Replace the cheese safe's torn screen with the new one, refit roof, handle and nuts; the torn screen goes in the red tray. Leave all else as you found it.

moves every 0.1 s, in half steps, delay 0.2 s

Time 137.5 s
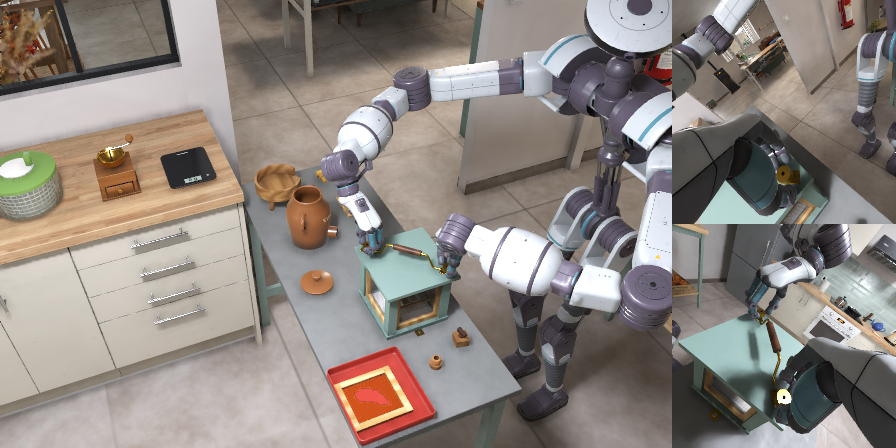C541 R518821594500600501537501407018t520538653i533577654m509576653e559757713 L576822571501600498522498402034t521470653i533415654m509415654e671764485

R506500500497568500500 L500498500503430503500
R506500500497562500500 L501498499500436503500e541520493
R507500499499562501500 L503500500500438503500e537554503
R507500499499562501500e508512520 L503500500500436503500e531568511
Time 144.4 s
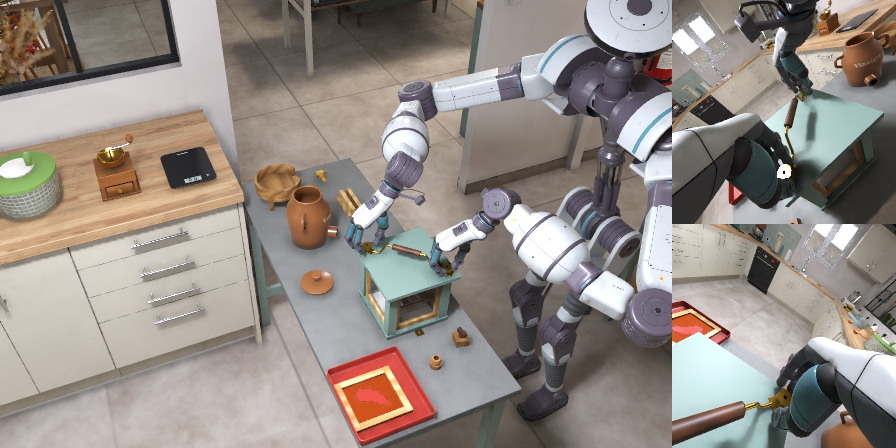C541 R519821594500600501411500455034t521531653i534585655m509586654e565776719 L576822571501600499599500513017t522460653i534422655m508424654e679785490

R499502501499428499500e484420521 L501500499503572500500
R499498501499432499500e484426507 L500500500501570499500e499458484
R497498503497434497500e489448494 L501500501501568499500e485440484
R496496501497434497500 L501500501501566499500e475440489
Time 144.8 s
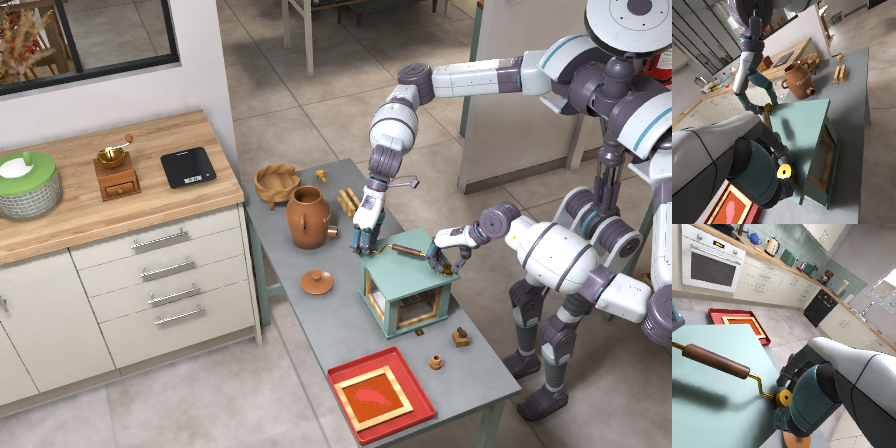C541 R519822594499600501456501410034t521531653i534585655m509586654e562758726 L576822571500600498587499451017t521460653i534421655m508423654e684774483

R497498500499436499500 L500500500503564497500
R500502500500432497500 L501500501503568497500
R499498499500426497500e489518443 L501500501501574499500
R499498499500422497500 L501500501500578497500
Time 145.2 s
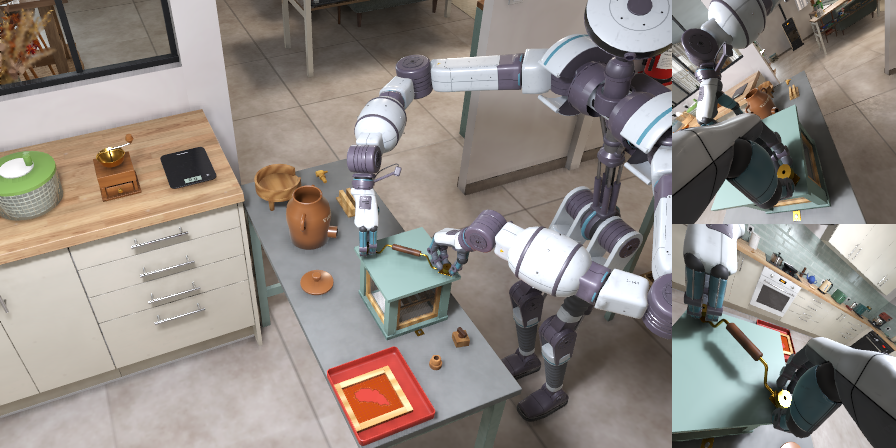C541 R518821594500600500497500400034t521531653i534585655m509586654e561757723 L575822570500600499558499419017t521460653i534422655m508423654e680766482

R500500500501412499500 L501500501499588499500e425504532
R500500500501400499500 L503500503499598499500
R500500500501394499500e488490368 L503500503497606497500
R501502499503390500500t501502500i500499500 L503502503497610497500
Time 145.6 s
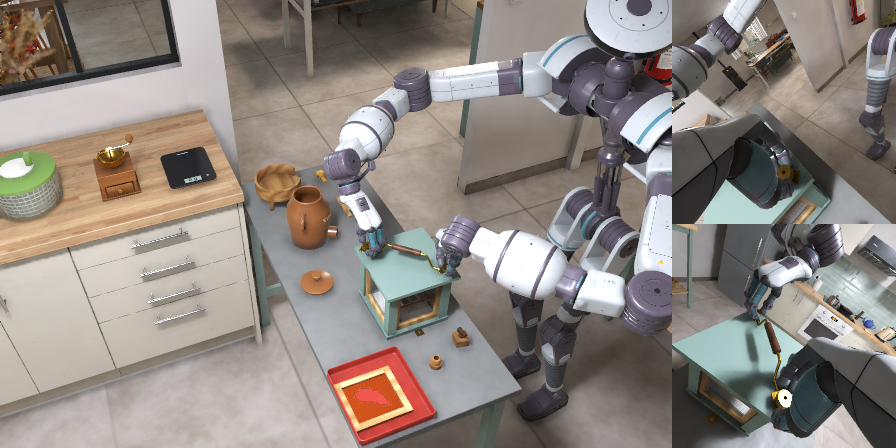C541 R518821594500600499554499416035t521531653i533587655m509586654e558761709 L575822570499600500502500400017t521460653i534422655m508423654e668768487

R501500499504388501500t501505500i500496500m500496500 L503500503497610497500e402488558
R503496497504390501500t500506500i500493500m500493500 L503500503497610497500t503481494i499509497
R503498500506420500500t500505500i500490500e509476412 L504500501496580499500t501491498i499504499m500504499e436478541
R504498501504460501500t500505500i500495500m500496501 L504500501496538499500t499500500i500499500m500499500e467476518
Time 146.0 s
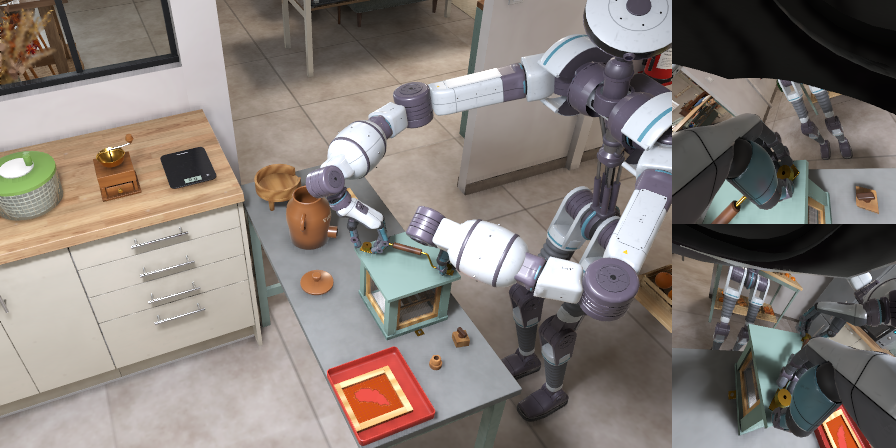C541 R518821593501600498600499492027t522534653i534583655m508580653e558757675 L575822571499600502422500437017t520461653i533423655m508424654e643767501

Rt500500499m500496501 L504500501t499500500e487476504
R501498499503504500500t501507498i500497499m500498499 L503500500497496500500t500499499i500499500m500498500e497480497
R501500499503540500500t502516496i499494498m500496497 L501502499497462500500t500499499i500498500m500498500e521492479
R500500500501580501500t502519495i499493497m500495496 L501502499497418500500t500499499i500497500m500497500
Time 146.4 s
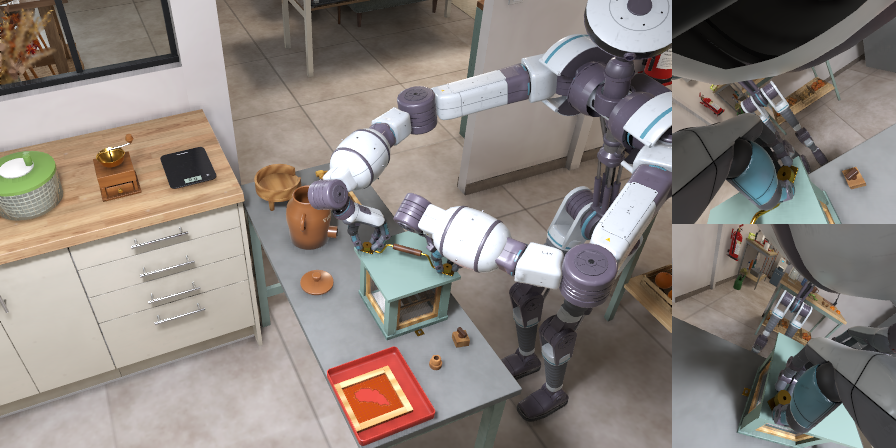C541 R518821594501600499598499520022t521535654i534577655m509578655e558755670 L575822571500600501408500461021t520464653i533422655m508423654e640763503

R503500503499602501500t502519494i498492497m500495497e492522615 L503500500500396500500t501504500i500494500m500494500
R504498501499608501500t502520494i498490497m499493497 L503496497501392501500t502505500i500494500m501494500e594522447
R504498501497608500500t503522493i498489497m499492497 L503496497501392501500t502505500i500496500
R504500501497606500500e511514633 L503502497501392501500t501502500
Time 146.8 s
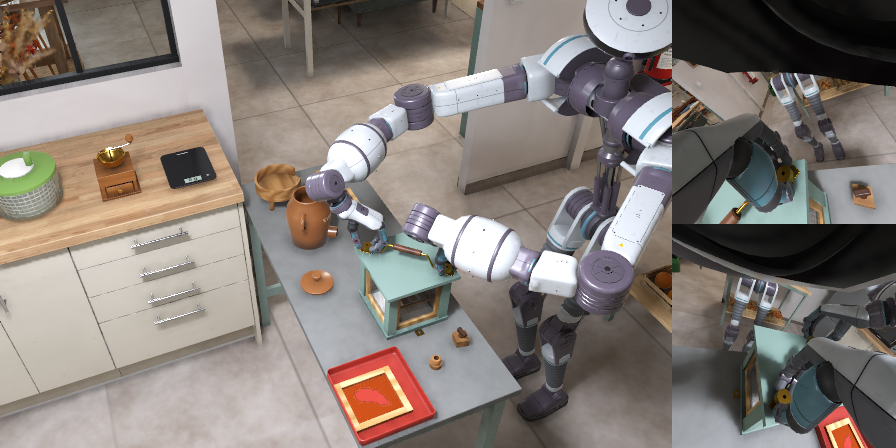C541 R518822594500600501595500470018t521538653i534577654m509577653e557758684 L575823571500600499438500422026t520466653i533419655m508420654e649763496

R504498501497598500500e512494620 L500498497500400503500
R504498501494588500500e512478600 L503498497503412503500
R503500500494580500500 L503500500503420503500
R503500500496572501500 L500498500503426503500
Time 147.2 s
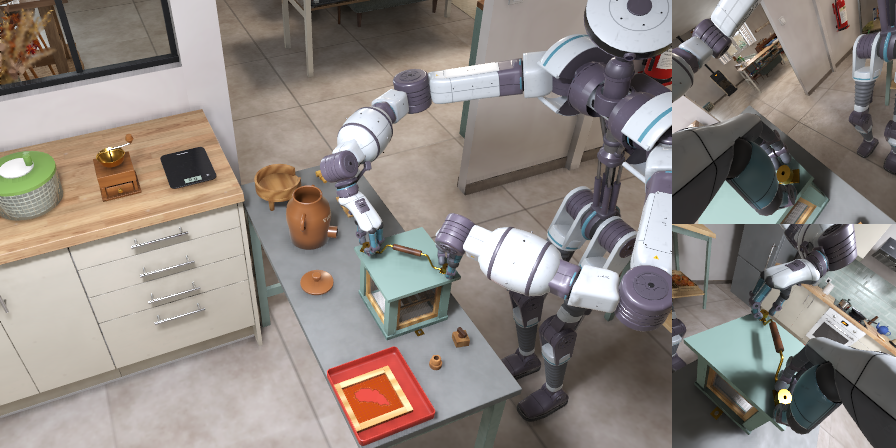C541 R518822594500600502547502412017t519538653i534575654m508577653e558759710 L575823571501600498511498401034t521470653i533415655m509415654e669765486

R504500499499566501500e507468547 L501500501503432503500
R504500499499564501500 L501500501500436503500e537526495
R503500500499562501500e507490527 L501500499500438503500e532556507
R504500499499562501500t506521493m500491496e510530518 L500500500500436503500m500499501e527574516
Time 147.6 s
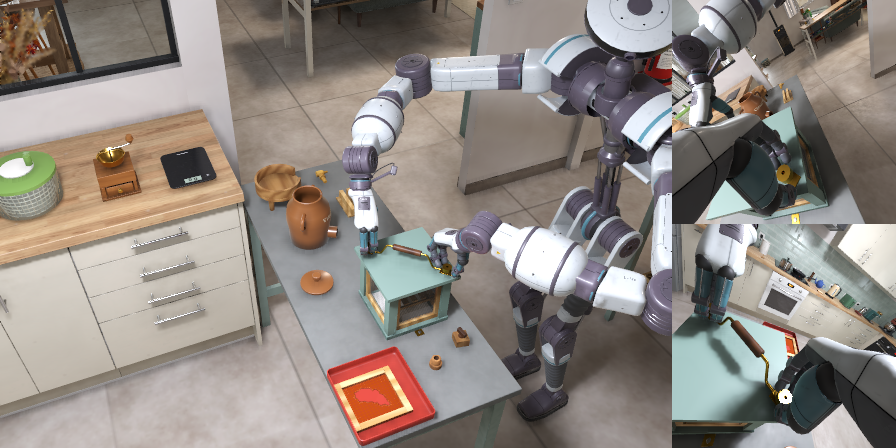C541 R518822594501600501493501400017t519538653i534575654m508577654e560753723 L576823571501600499562499422034t521470653i533415655m509415654e680763482

R503500500499564501500e513556510 L499500499500434503500e515572521
R501500499499566501500e514572497 L499502501499434501500
R503498497500574503500e516592479 L499498501499426501500t500497500i500504500m500504500
R503498497501586501500e517606455 L499496501499414501500t500493500i500507500m500507500
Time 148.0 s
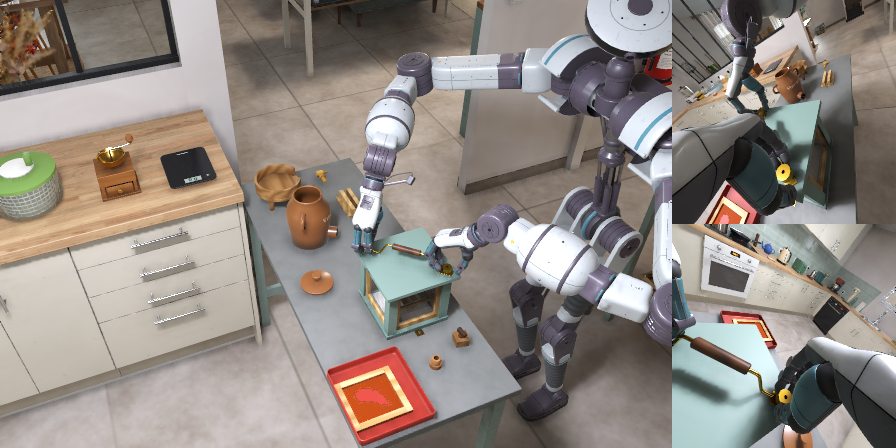C541 R518822594501600500448501414017t520539652i534575654m508578654e562757727 L576823571501600500591499458034t521470653i533415655m509415655e685776484

R501498499500580503500t502512497i498493498m500494498 L500500500497418503500t500490500i500509500m500506500
R501498499500550503500t500501500i500498500m500498500 L500500497497448503500t500497500i499500500m500501499
R501498499503520503500t499499500i500499500m500501500 L501502499497480500500t500498499i499501499m500503498
R501498499503500500500i500500499 L501502499497498500500t501490497i499505498m500507497
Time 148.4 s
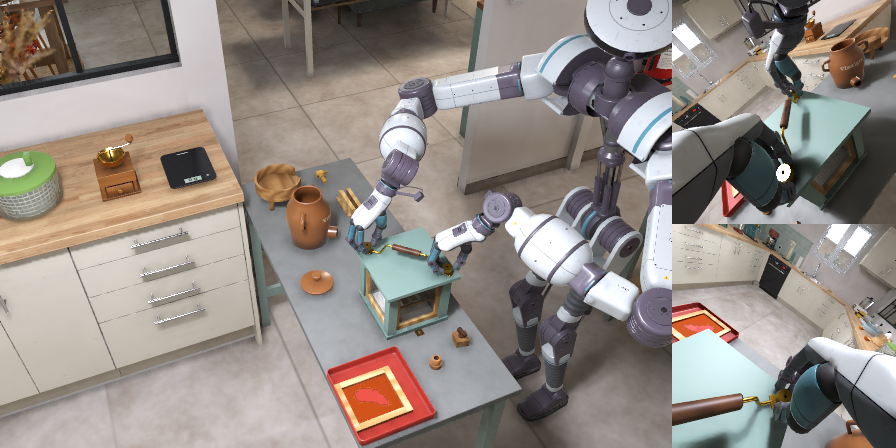C541 R518822594501600499410500457017t522540652i534577655m508578654e565776720 L576822571501600500599499515023t521464653i534421655m509419655e679785490

R500500500501480501500t500500499i500501499 L501500499497518500500t502482494i499510497m499510496
R501500501500448500500t500499500m500501500 L501500499500552500500
R501500501500424500500t500496500i500504500m500504500e501464547 L501500499501578499500t501482495i498512497m499510497
R501498501499420499500t500493500i499507500m500507500e493438541 L501500499501580499500
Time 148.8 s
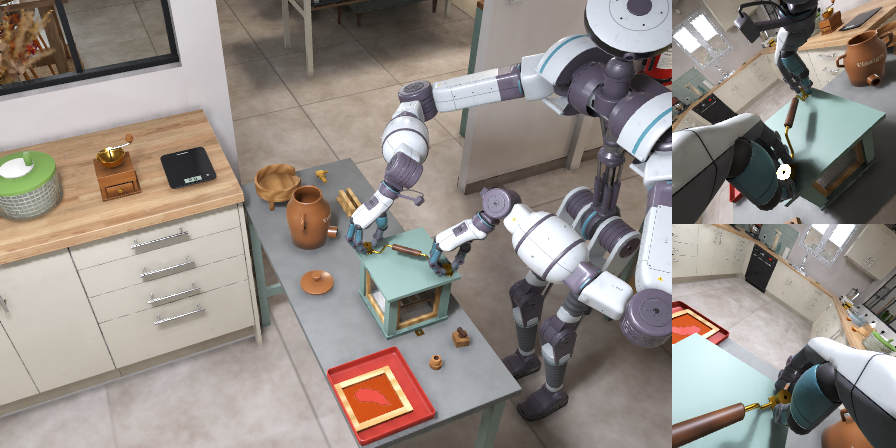C541 R518822594500600500409500459021t521537653i535578654m508580654e565776719 L576822571501600499598500517019t522460652i534421654m509422654e678786490

R500498500499424499500t500494500m500507500e484420527 L499498499503574500500
R499502501499428499500t500497500m501502500e482418513 L499500499503570500500
R497500503497432497500e486438500 L500500500503568500500e492448483
R496496501497436497500t500500501e490468487 L500500500503566500500e479430484
